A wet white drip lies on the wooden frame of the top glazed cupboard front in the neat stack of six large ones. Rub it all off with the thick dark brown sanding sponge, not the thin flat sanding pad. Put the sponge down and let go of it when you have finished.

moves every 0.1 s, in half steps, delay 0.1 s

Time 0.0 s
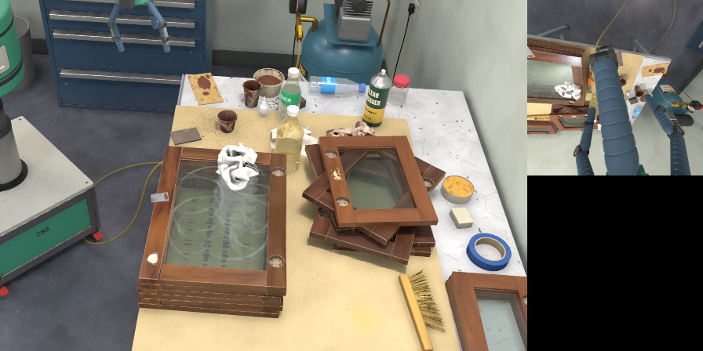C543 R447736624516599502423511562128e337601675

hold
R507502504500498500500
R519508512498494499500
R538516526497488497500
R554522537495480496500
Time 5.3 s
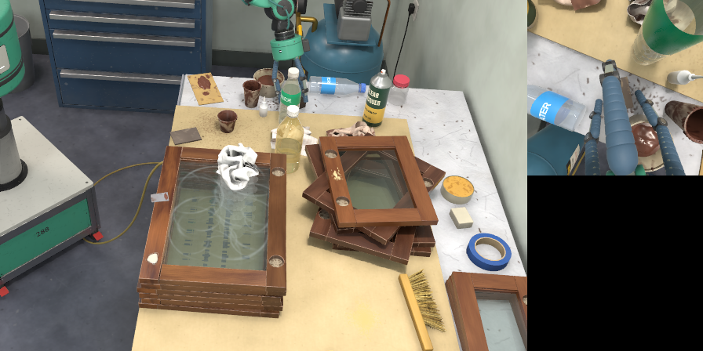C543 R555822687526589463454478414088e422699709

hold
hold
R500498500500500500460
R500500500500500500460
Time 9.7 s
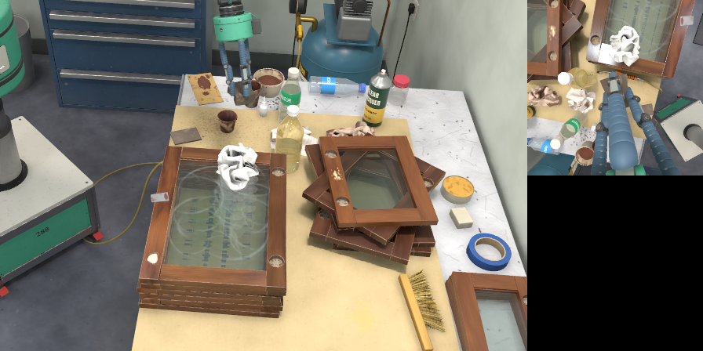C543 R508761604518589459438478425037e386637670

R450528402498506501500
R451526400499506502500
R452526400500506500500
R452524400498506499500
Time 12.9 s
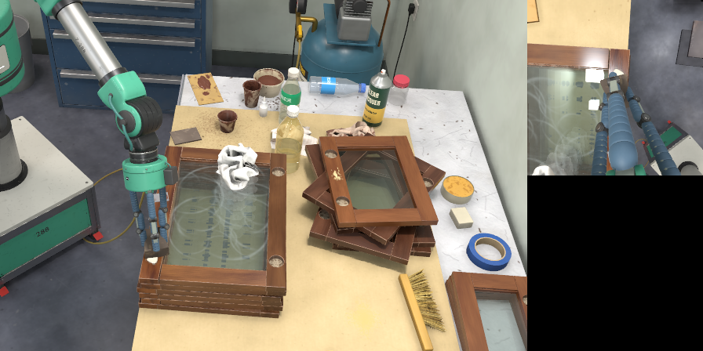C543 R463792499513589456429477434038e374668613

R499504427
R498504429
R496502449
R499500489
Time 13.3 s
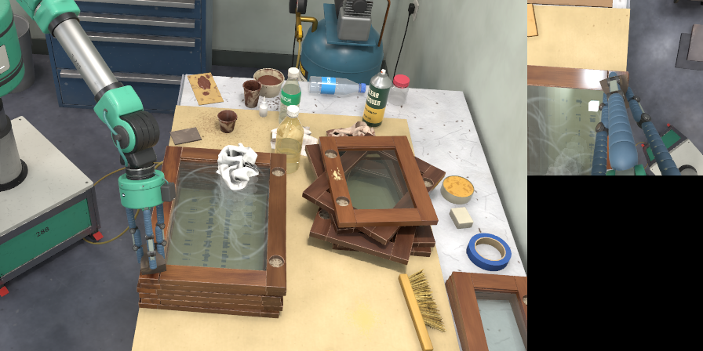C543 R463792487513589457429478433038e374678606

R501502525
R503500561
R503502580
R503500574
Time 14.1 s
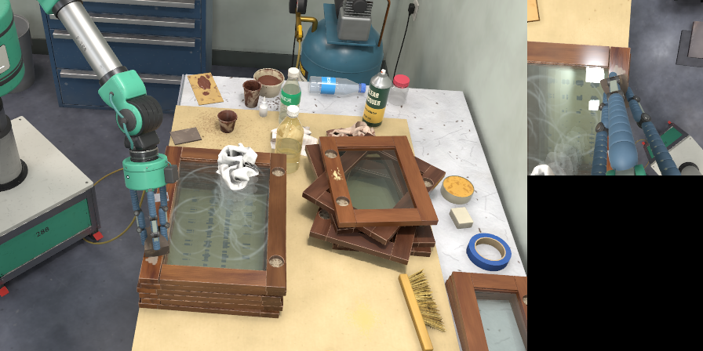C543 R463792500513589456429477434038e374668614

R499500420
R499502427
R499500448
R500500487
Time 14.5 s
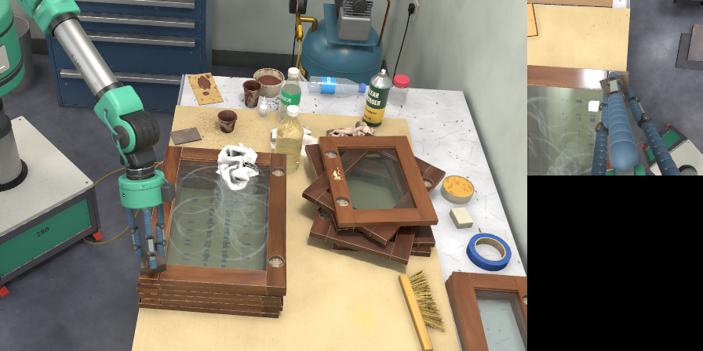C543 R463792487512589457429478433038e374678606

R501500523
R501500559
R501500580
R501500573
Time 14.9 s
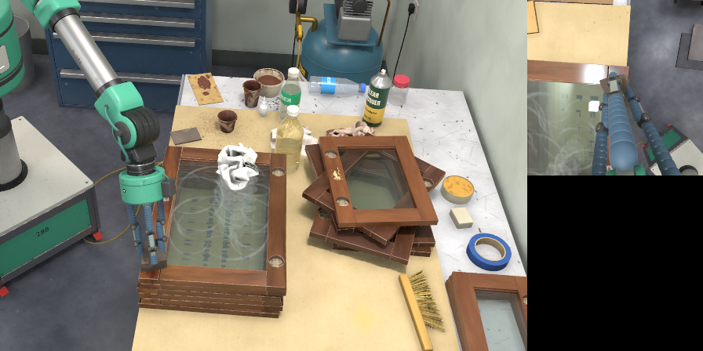C543 R463792496513589456429477434037e374670612

R504498556
R520488537
R538472528
R555456527
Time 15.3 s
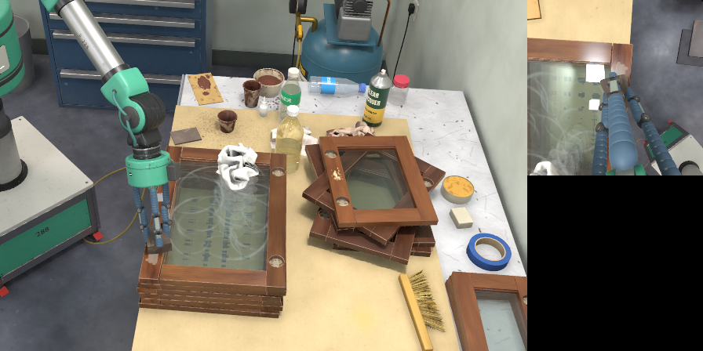C543 R467790505513589456429477434037e376665617

R566448532
R573444536
R573444534
R564452531
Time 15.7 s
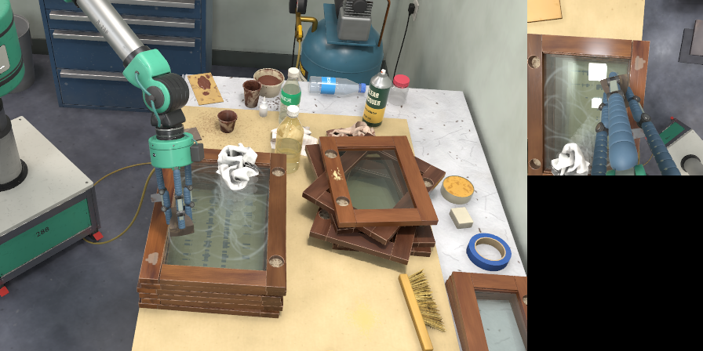C543 R481779512513589456429477434037e382666622

R553460526
R536474519
R524480511
R513488506500500500500
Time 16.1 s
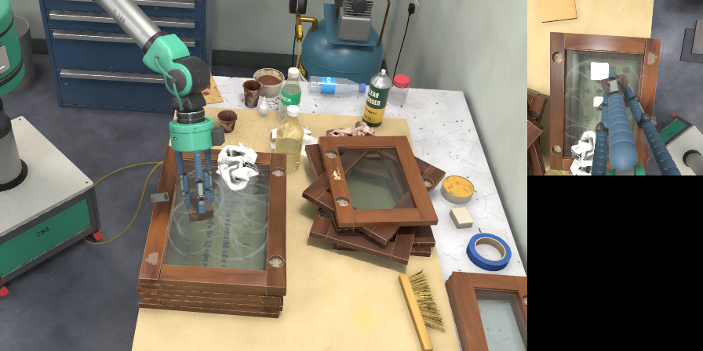C543 R490773516513589456429477434037e385667624

hold
hold
hold
hold
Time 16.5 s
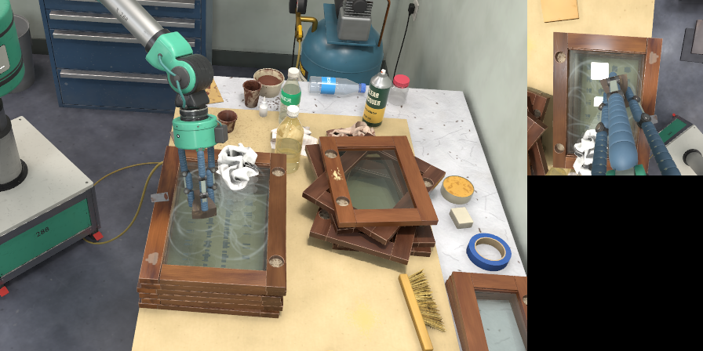C543 R490772517512589456429477434037e386668625

hold
R504494514
R512490531
R519482554
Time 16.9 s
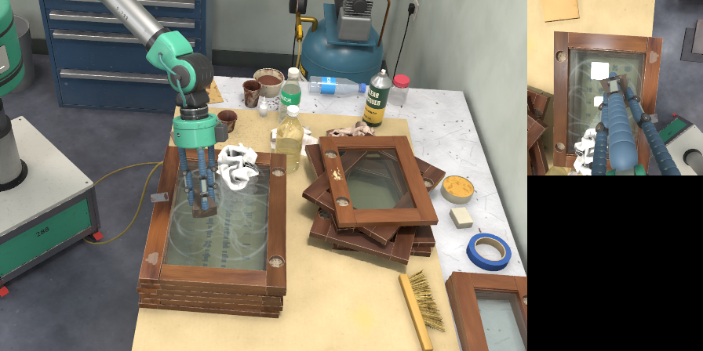C543 R491772519512589456429477434037e386666626

R525478570
R533470585500498500500
R537468599502496501500
R538470603502494501500
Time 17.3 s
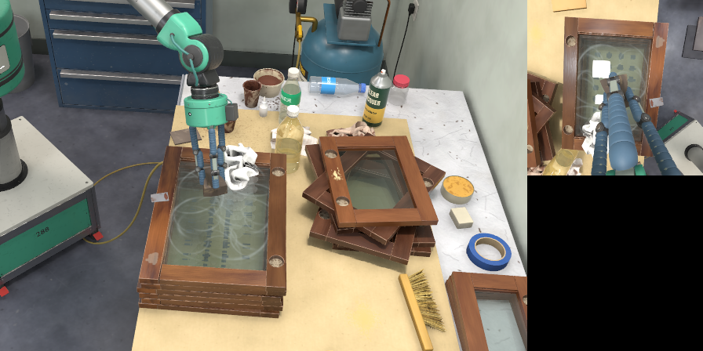C543 R498766536513589456430477433037e387658635

R538470603500494500500
R540470606500494500500
R540470604502494501500
R540472604502494501500
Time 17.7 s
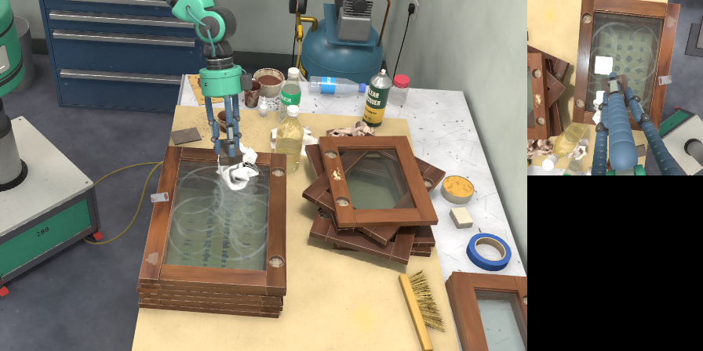C543 R506760558515589456433477430037e389651647

R542476604502494501500
R541474606502494501500
R540476606502492501500
R540476604502492501500
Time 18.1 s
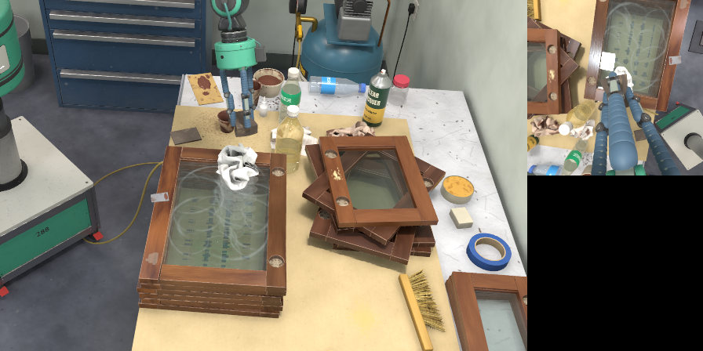C543 R514755579517589458436477427037e391647658

R541476606500492500500
R542478604500492500500
R542480604502492501500
R542480604502492501500
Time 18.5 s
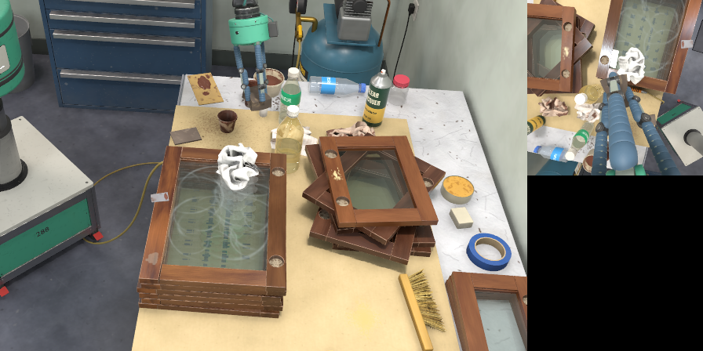C543 R523751601519589459440477423037e393644668

R542480604500492500500
R543482607500492500500
R544482605502494501500
R542484604502494501500
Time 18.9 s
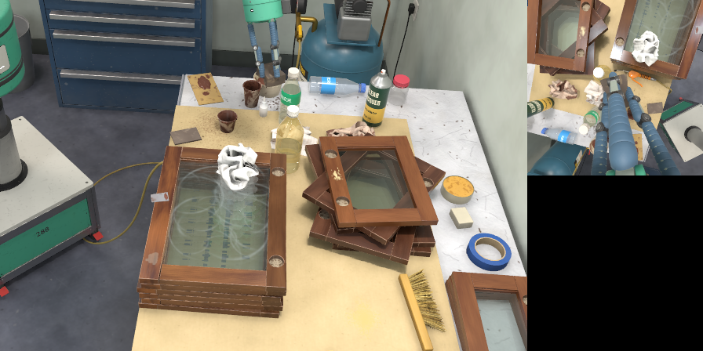C543 R531747623521589460444477420037e396645678

R544486605500492500500
R543490607501492498500
R544496605501492498500
R542506604500494500500
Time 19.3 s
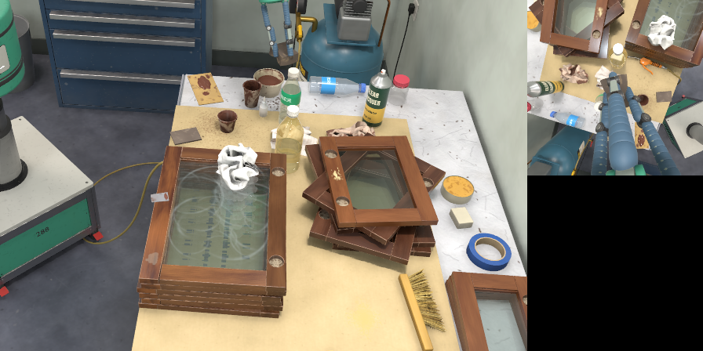C543 R541745644523589461448477417037e400648688

R541514606500494500500
R542526604502494501500
R538540597502494499500
R536558590501494498500
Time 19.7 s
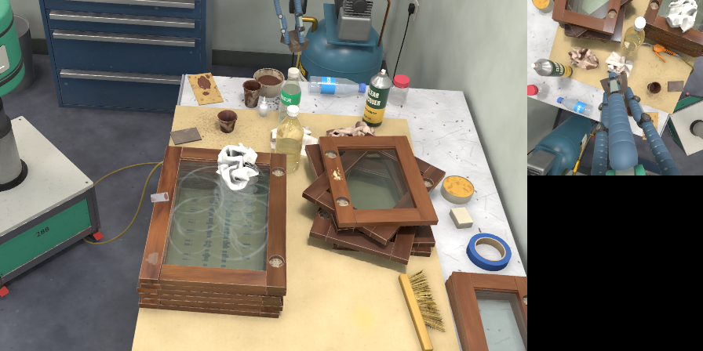C543 R549750665524589462452477415037e406656698

R531572584500494500500
R525584572
R520594558501498498500
R514600546501498498500
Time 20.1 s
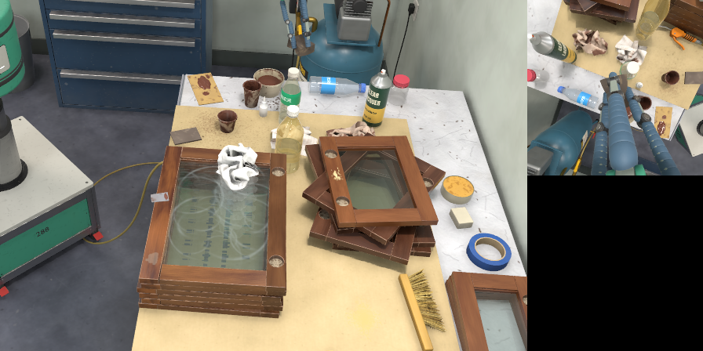C543 R554767680525589462454477414037e413668705

R511606539
R507612527
R503612518
R498610512
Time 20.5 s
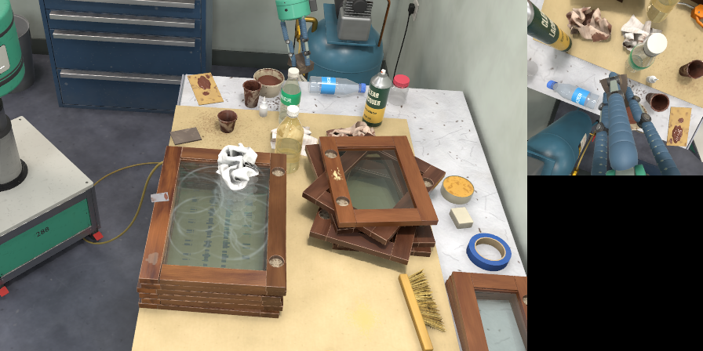C543 R556789687525589463454477414037e417681708

R498612508
R495608503
R496598499
R497578497
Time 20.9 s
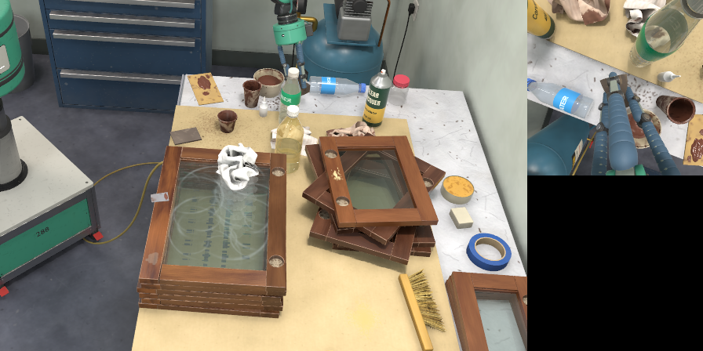C543 R556812688525589463454477414037e420694709

R496562499
R496542499
R496528499
R501512498
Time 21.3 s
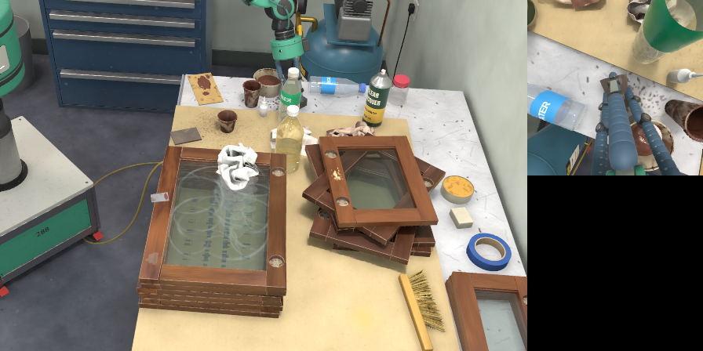C543 R555822687526589463454477414037e421700709

R500504500
hold
hold
R498500499500500500540
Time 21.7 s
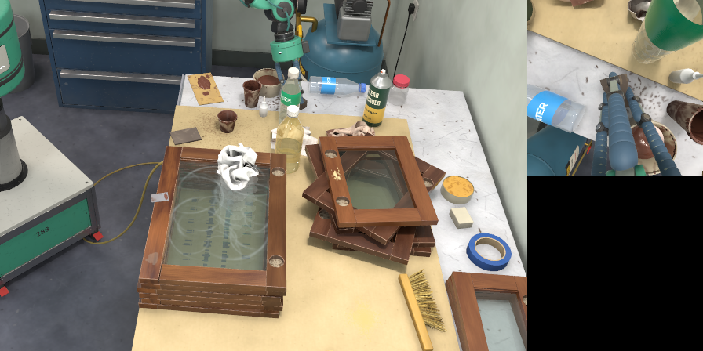C543 R555822687526589463454477414037e421700709

R498500499500500500540
R500500500500500500540
R500500500500500500540
R500500500500500500535
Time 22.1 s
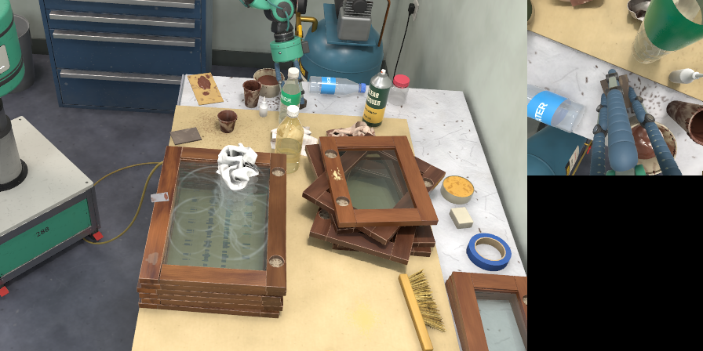C543 R555823687526589463454477414072e421700709

hold
hold
hold
hold
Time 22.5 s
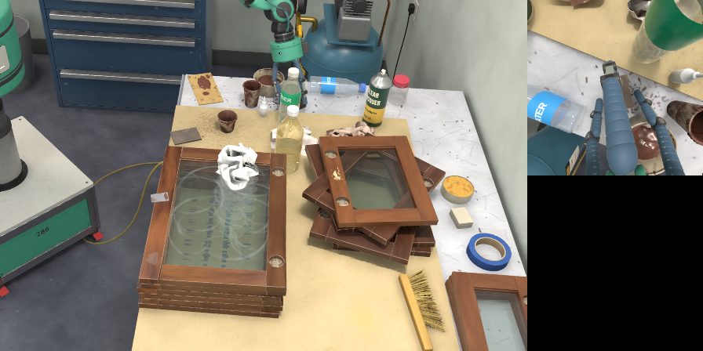C543 R555822687526589463454477414084e421700709

hold
R500496500
R500484500
R500470500
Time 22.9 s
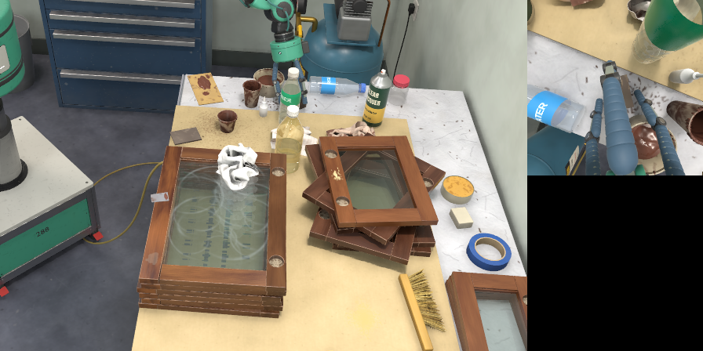C543 R555822687526589463454477414084e421700709

R498448501
R496432505
R493416510
R489410517500500500516
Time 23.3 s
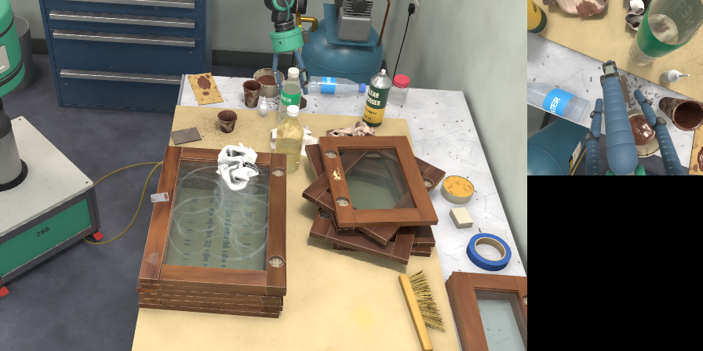C543 R554809688526589463454477414084e419690709

R482410526
R476416532499500502536
R475428534
R476440532499502502539
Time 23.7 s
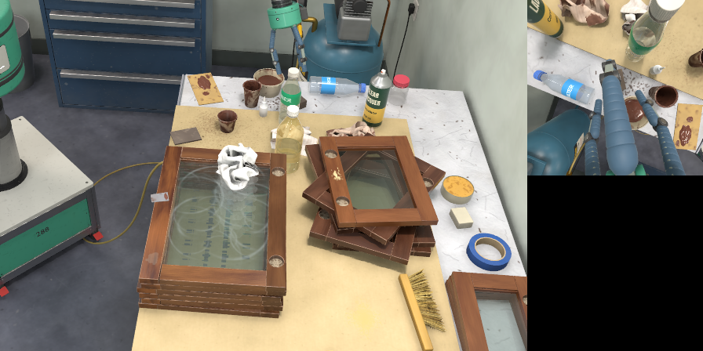C543 R550792694527589463455477414109e414675712

R482456526
R486470519
R494484507502500501500
R498494501
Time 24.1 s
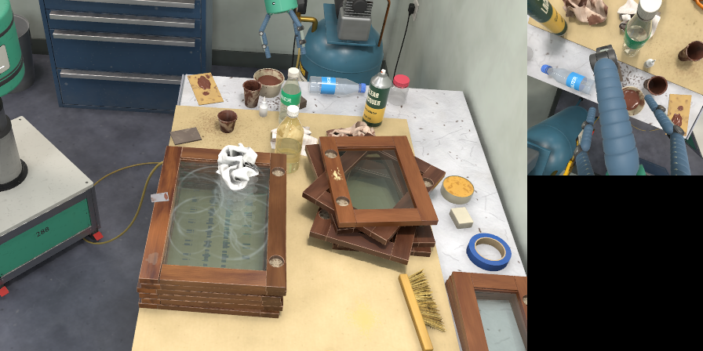C543 R547785698526589463454477414128e411669714

hold
Re508492502
hold
hold
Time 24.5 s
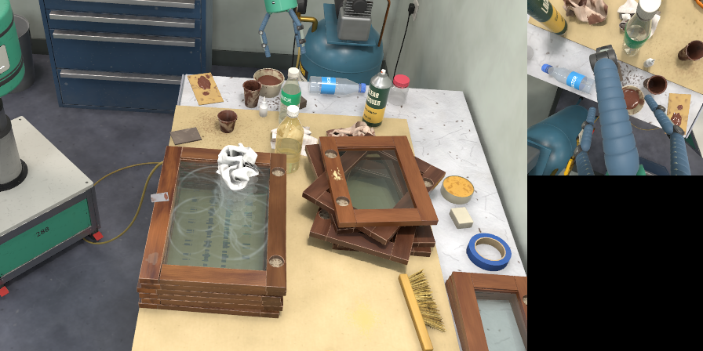C543 R547785698526589463454478414128e411668714

hold
hold
hold
hold
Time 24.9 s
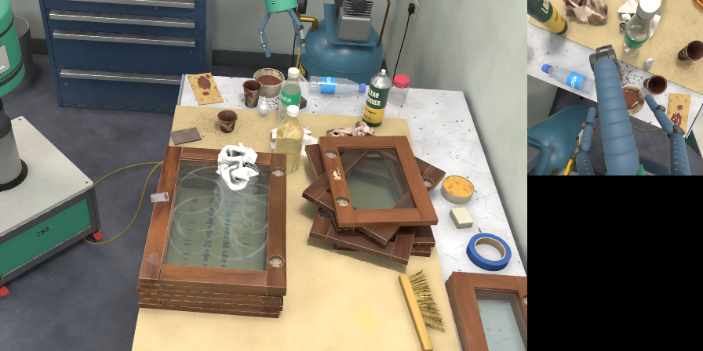C543 R547785698526589463454478414128e411668714

hold
hold
hold
hold
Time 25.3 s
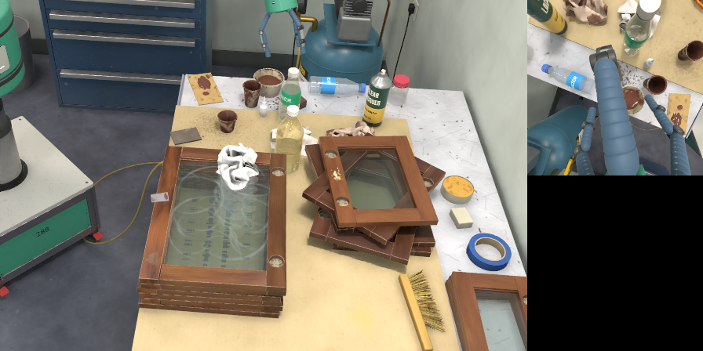C543 R547785698526589463454478414128e411668714

hold
hold
hold
hold
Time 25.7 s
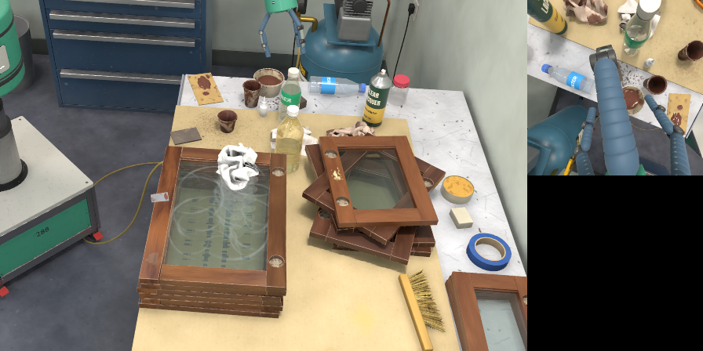C543 R547785698526589463454478414128e411668714

done
